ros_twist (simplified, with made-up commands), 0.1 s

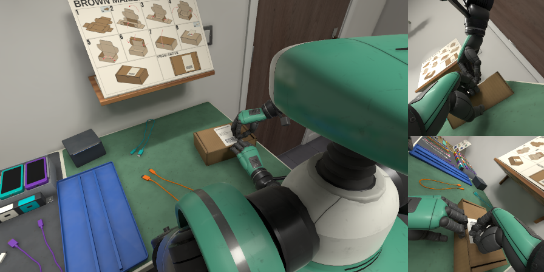R 479 -124 936, 12 22 -97, 46 85 25, 0, tips 13 45 119, 23 47 124, 4 56 125, -13 57 122, -29 59 110. L 437 -110 895, 82 -5 -57, -57 3 -82, 31, tips 15 -24 124, 21 -70 125, 4 -70 125, -12 -70 122, -27 -73 109. Base. Camera -72 279 1502, 70 -32 -64, -43 -90 -2

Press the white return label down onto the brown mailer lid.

right_twist: {linear: {x: 0.028, y: -0.056, z: 0.119}, angular: {x: 0.00, y: 0.00, z: 0.00}}
right_gripper: {position: 0.052}
right_thumb: {thumb_x: -0.001, thumb_y: -0.033, thumb_z: 0.001}
right_index: {index_x: -0.001, index_y: 0.017, index_z: -0.006}
right_middle: {middle_x: 0.003, middle_y: 0.027, middle_z: -0.005}
right_ring: {ring_x: 0.000, ring_y: 0.024, ring_z: -0.002}
right_little: {little_x: 0.004, little_y: 0.017, little_z: -0.004}
left_twist: {linear: {x: -0.058, y: 0.018, z: 0.003}, angular: {x: 0.00, y: 0.00, z: 0.00}}
left_gripper: {position: 0.041}
left_thumb: {thumb_x: 0.000, thumb_y: 0.000, thumb_z: 0.000}
left_index: {index_x: 0.000, index_y: 0.000, index_z: 0.000}
left_middle: {middle_x: 0.000, middle_y: 0.000, middle_z: 0.000}
left_ring: {ring_x: 0.000, ring_y: 0.000, ring_z: 0.000}
left_little: {little_x: 0.000, little_y: 0.000, little_z: 0.000}
cmd_vel: {linear: {x: 0.000, y: 0.000}, angular: {z: 0.00}}
